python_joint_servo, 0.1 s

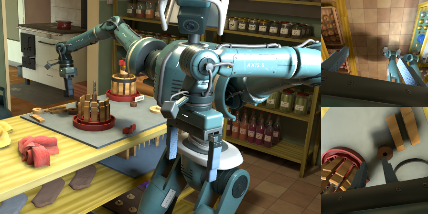R joints 32 112 -79 62 -46 73 -50, 125 -735 927, -4 15 -99, -16 -98 -14, 33. L joints -20 117 26 96 115 -91 17, 410 430 1100, 0 0 -100, 0 -100 0, 110. Torso joints 389. Base. Camera 928 970 1446, -60 -75 -29, -79 61 6
right.servo_j([0.560, 1.961, -1.372, 1.080, -0.802, 1.270, -0.877])
right.gripper.move(0.033)
left.servo_j([-0.356, 2.036, 0.461, 1.683, 2.010, -1.583, 0.304])
left.gripper.move(0.110)
torso.move(0.389)
base.move(0.000, 0.000, 0.000)

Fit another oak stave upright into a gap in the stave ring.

right.servo_j([0.777, 1.890, -1.678, 0.888, -0.605, 1.154, -1.257])
